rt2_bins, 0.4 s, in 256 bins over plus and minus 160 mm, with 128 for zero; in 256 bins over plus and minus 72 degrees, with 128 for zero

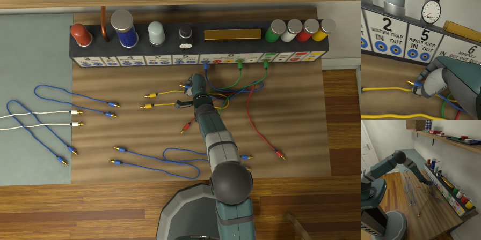R 668 257 16, 8 40 -91, 99 -13 3, 11, tips 16 27 125, 16 63 125, 6 43 74. Base. Camera 366 235 1276, 13 2 -99, 19 -98 1

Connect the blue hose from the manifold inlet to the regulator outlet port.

0 128 127 128 133 128 123 255 129 133 127 129 122 127 128 128 126 128 128 128
